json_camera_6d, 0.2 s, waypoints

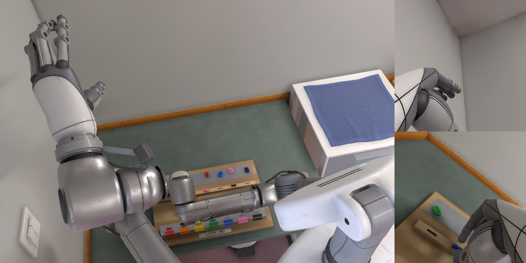R -63 227 1395, 8 64 76, -16 -75 65, 4, tips 17 36 122, 18 66 123, 7 47 80, -11 43 71. L -184 -118 622, -3 -64 77, 44 68 58, 104, tips 9 10 133, 25 -112 135, 6 -113 135, -11 -113 131. Base. Camera 1235, -8 -65 -76
{"right": {"position": [-0.063, 0.227, 1.395], "rotation": [-0.984, 0.171, -0.046, -0.160, -0.746, 0.647], "gripper": 0.004, "thumb": [0.017, 0.036, 0.122], "index": [0.018, 0.066, 0.123], "middle": [0.007, 0.047, 0.080], "ring": [-0.011, 0.043, 0.071]}, "left": {"position": [-0.184, -0.118, 0.622], "rotation": [0.897, -0.354, -0.265, 0.441, 0.682, 0.583], "gripper": 0.104, "thumb": [0.009, 0.010, 0.133], "index": [0.025, -0.112, 0.135], "middle": [0.006, -0.113, 0.135], "ring": [-0.011, -0.113, 0.131]}, "base": [0.000, 0.000, 0.000]}

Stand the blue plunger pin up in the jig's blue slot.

{"right": {"position": [-0.063, 0.229, 1.398], "rotation": [-0.984, 0.170, -0.047, -0.160, -0.746, 0.647], "gripper": 0.004, "thumb": [0.017, 0.036, 0.122], "index": [0.018, 0.066, 0.123], "middle": [0.007, 0.046, 0.079], "ring": [-0.011, 0.043, 0.070]}, "left": {"position": [-0.184, -0.117, 0.622], "rotation": [0.897, -0.354, -0.264, 0.441, 0.683, 0.583], "gripper": 0.104, "thumb": [0.009, 0.010, 0.133], "index": [0.025, -0.112, 0.135], "middle": [0.006, -0.113, 0.135], "ring": [-0.011, -0.113, 0.131]}, "base": [0.000, 0.000, 0.000]}
